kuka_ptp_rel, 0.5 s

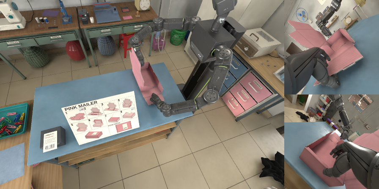R joints 78 34 -85 66 123 -72 -76, 563 -121 911, -4 9 -100, -16 98 10, 46, tips 13 10 105, 17 70 106, 3 69 105, -10 66 102, -24 68 92. L joints 56 48 -72 61 143 -62 -97, 559 229 833, 9 -44 -89, -18 88 -45, 26, tips 14 -13 90, 13 -65 91, 5 -37 62, -8 -34 56, -18 -32 50. Torso joints 706. Base. Camera 870 713 1777, -21 -50 -84, -95 30 6

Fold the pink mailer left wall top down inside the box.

R: PTP_REL {A1 3.44, A2 -4.83, A3 -8.68, A4 7.69, A5 -12.84, A6 17.27, A7 26.31}
R: GRIP(52.4)
R: SET_index({index_x 0.0, index_y -0.9, index_z 0.1})
R: SET_ring({ring_x -0.2, ring_y 1.9, ring_z -0.1})
R: SET_little({little_x 1.5, little_y 0.8, little_z -0.5})
L: PTP_REL {A1 0.09, A2 0.06, A3 -0.03, A4 0.16, A5 -0.05, A6 0.06, A7 0.16}
L: GRIP(25.1)
L: SET_thumb({thumb_x 0.6, thumb_y -1.1, thumb_z 0.0})
SET_torso({t1 -0.9})
